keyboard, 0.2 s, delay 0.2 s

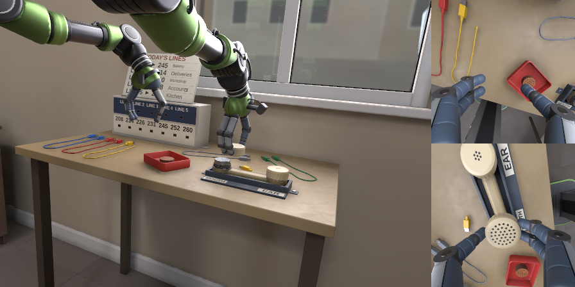R 66 172 758, 0 100 0, -59 0 -81, 49, tips 0 -34 145, 12 32 146, -12 32 146. L -214 128 900, 0 100 0, 99 0 -16, 60, tips 0 39 145, 12 -38 147, -12 -38 147. Base. Camera 1066, 2 21 98, 100 -8 0

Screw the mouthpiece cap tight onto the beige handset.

R> a3 f11 w1 q1 x15
